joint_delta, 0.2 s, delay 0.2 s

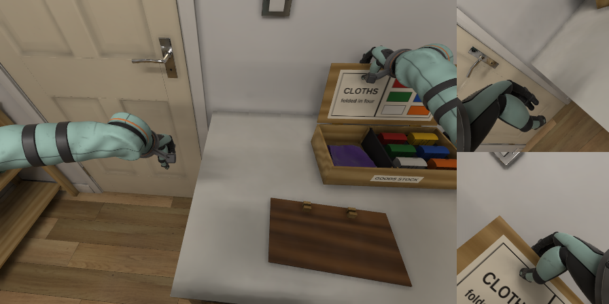R joints 76 45 -36 43 62 -35 18, 810 -343 260, 54 2 -84, 84 3 54, 24, tips 13 21 104, 18 58 105, 3 58 105. L joints 76 70 -75 117 69 -76 96, 527 211 123, 0 0 -100, -100 2 0, 22, tips 13 -22 104, 18 -57 105, 3 -56 105. Torso joints 222. Base. Head 5 38. Camera 159 8 566, 68 7 -73, 9 -100 -1

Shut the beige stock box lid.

R482532475562482495565496t500500500i500499500m500499501 L500499500499500500500501t500500500i500500500m500500500 B500500500
